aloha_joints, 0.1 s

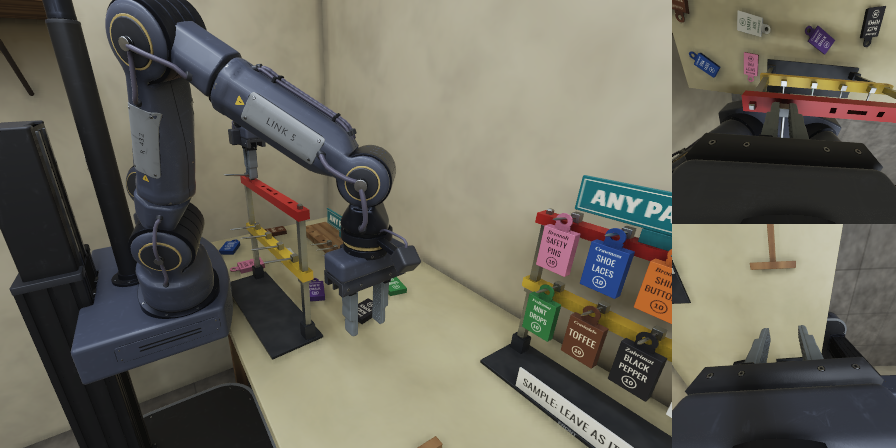R joints 22 7 -27 102 -12 58 -136, 292 -510 224, 0 0 -100, -100 -5 0, 40. L joints -49 12 0 106 -13 78 57, 287 16 341, -1 0 -100, 6 -100 0, 13. Torso joints 511. Base. Camera 49 -870 559, 44 81 -38, 87 -49 -2
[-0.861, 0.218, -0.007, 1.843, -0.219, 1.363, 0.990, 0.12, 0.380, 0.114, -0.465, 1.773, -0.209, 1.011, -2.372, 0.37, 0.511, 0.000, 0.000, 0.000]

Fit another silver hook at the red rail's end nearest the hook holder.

[-0.859, 0.222, -0.008, 1.854, -0.221, 1.347, 0.991, 0.00, 0.379, 0.115, -0.465, 1.773, -0.209, 1.011, -2.372, 0.37, 0.511, 0.000, 0.000, 0.000]
